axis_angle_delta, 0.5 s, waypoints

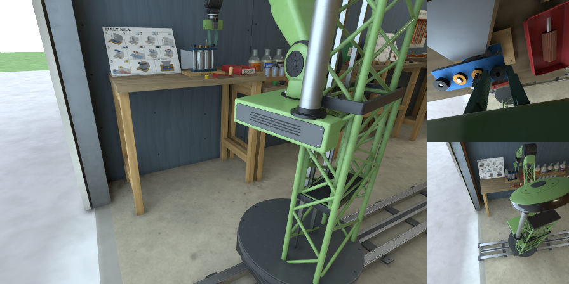R 863 -245 969, 0 0 -100, -24 -97 0, 32. Base. Camera -367 773 1018, 70 -59 -40, -64 -77 1

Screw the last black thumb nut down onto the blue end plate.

position: 0.0 0.0 -0.1; rotation: 0.00 0.00 1.00 45.9
base: 0.0 0.0 0.0
